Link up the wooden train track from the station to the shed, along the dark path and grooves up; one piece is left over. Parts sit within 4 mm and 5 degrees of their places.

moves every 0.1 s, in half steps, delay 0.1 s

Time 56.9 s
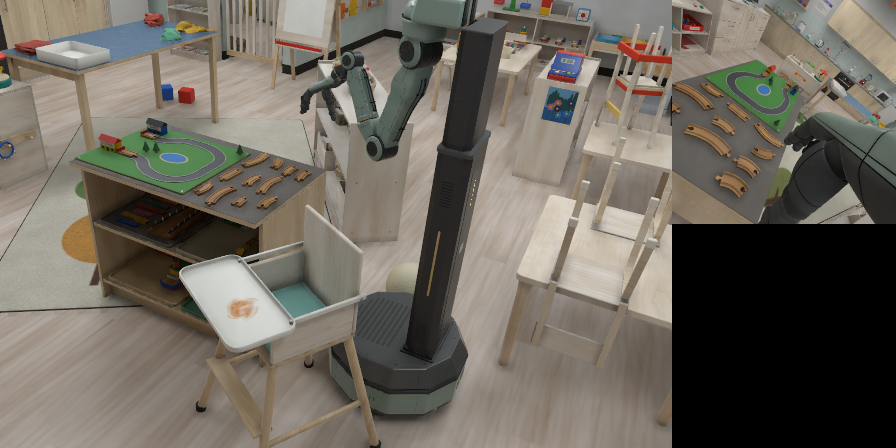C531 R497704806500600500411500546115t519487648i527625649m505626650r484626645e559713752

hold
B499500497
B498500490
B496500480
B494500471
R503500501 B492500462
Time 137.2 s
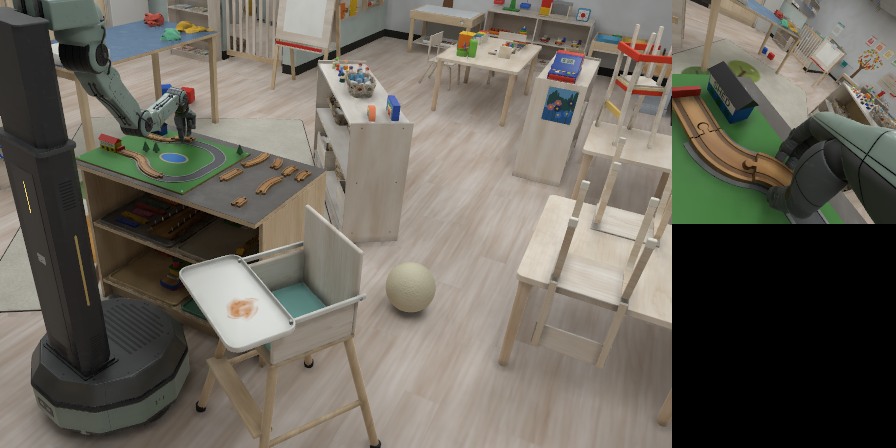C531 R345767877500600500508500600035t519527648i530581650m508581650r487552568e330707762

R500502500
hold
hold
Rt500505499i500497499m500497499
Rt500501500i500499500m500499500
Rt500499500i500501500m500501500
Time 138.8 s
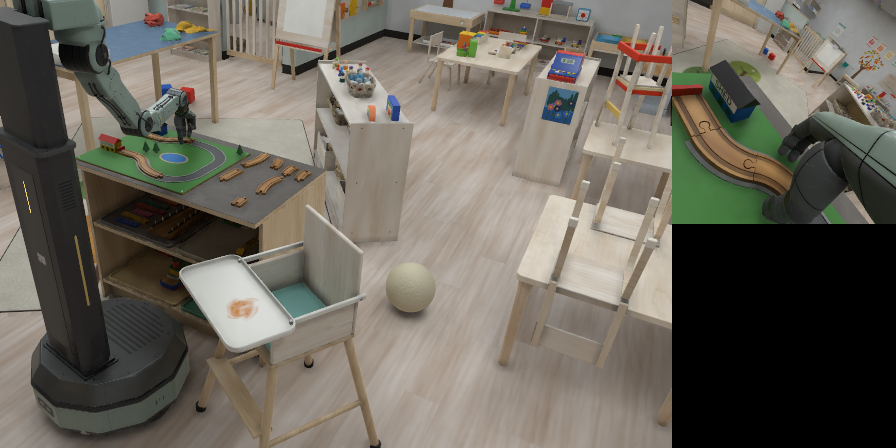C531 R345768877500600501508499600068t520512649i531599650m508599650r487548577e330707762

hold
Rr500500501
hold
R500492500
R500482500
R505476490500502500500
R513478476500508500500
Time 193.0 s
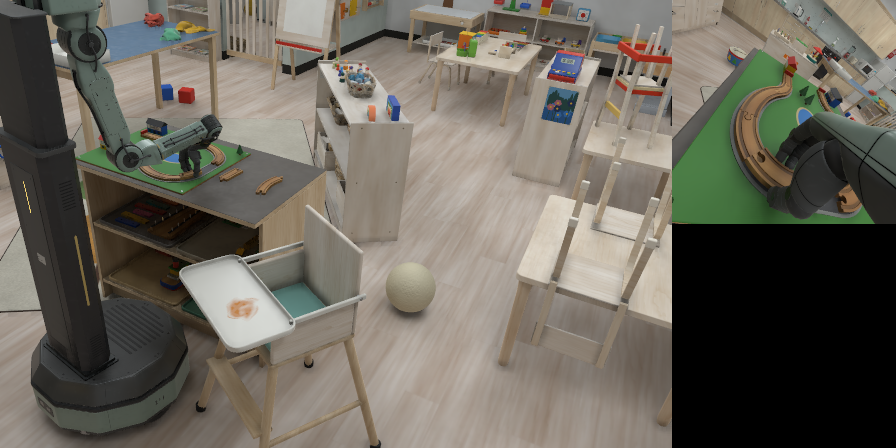C531 R372766787500600500430500571036t519527648i530582650m508582650r487552567e332718713

R497504499
R498504501
R500502500
Rt502515497
hold
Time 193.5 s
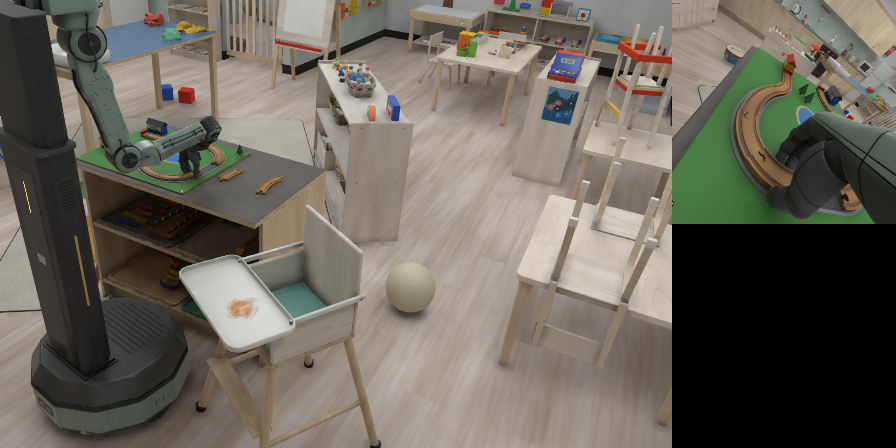C531 R371768787500600500431500573036t519527648i530582650m508582650r487552567e331718712

Rt502511498i500495499m499494498
Rt500504500i500498500m500498500
Rt499500500i500501500m500501500
Rt499500500
Rt500500499i500501500m500501500
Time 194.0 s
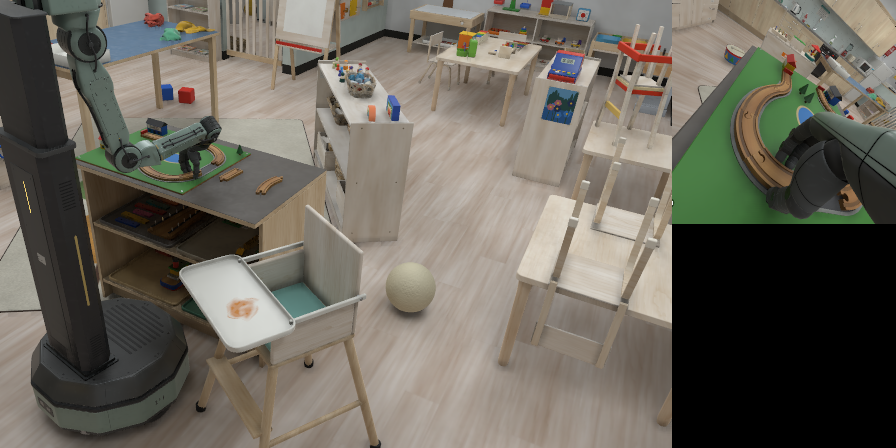C531 R371767787500600500431500573038t520525649i531582650m508583650r487552567e331718712

Rt500499500i500501500m500501500
Rt500497500i500503500m500503500
Rt500493500i500507500m500508500r500499503
Rt500492500i500510500m500510500r500499506
Rt500490500i500511500m500511500r500499506
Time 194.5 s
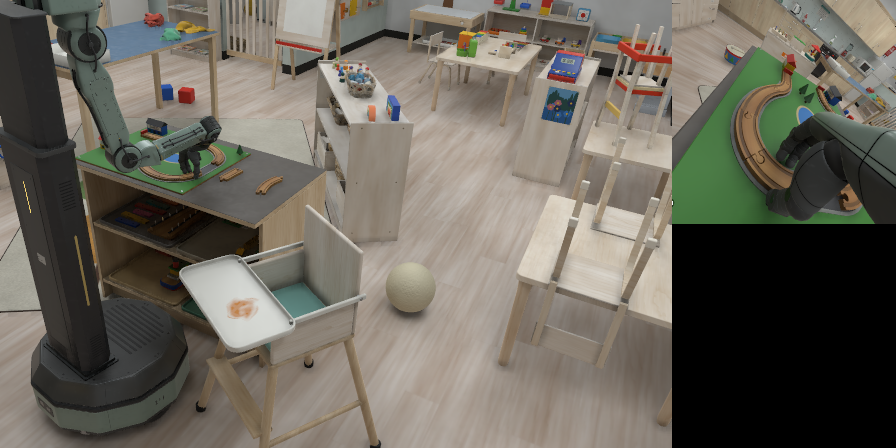C531 R371767787500600500431500573046t519522649i531587650m508587650r487551568e331718712

Rt500492500i500510500m500510500r500499507
Rt500495500r500499506
Rr500498505
hold
hold
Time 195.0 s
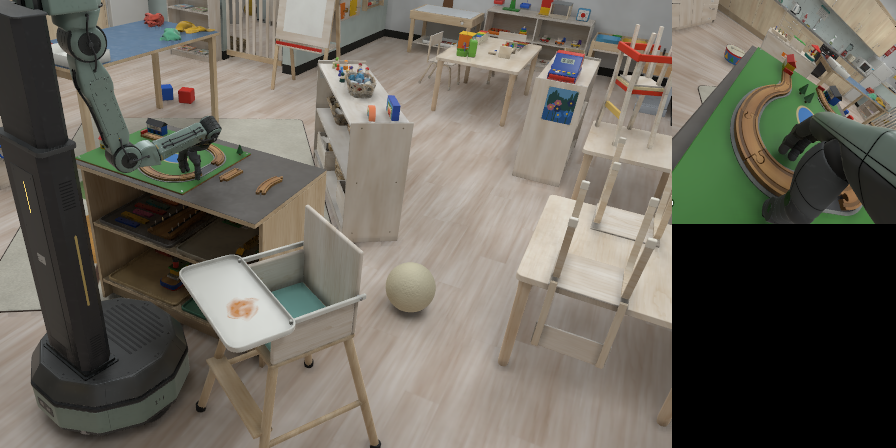C531 R371767787500600500431500573070t519511649i531600650m508601650r487549578e331718712

hold
R500498500
R500488500
R503478501
R514476504500498500500
R530478509500494500500
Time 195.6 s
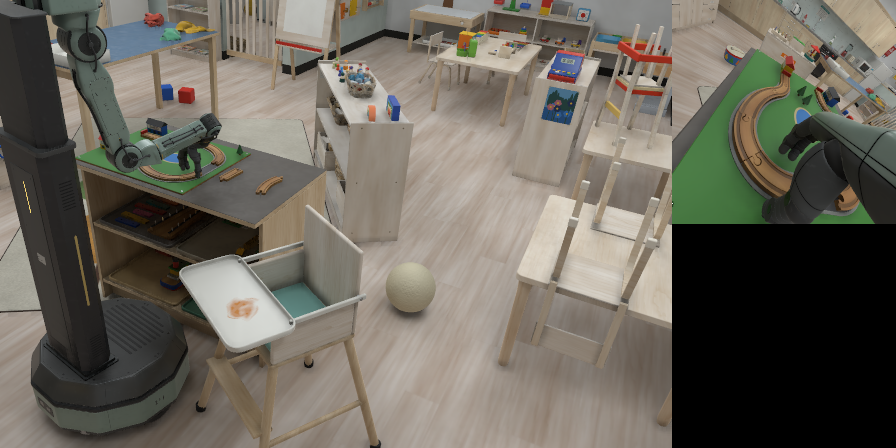C531 R372764787500600500431500572070t519511649i531600650m508601650r487548579e332718713

R559478518500488500500
R583480526498482501500
R593488531498480501500
R593498530500482500500
R582504525500484500500
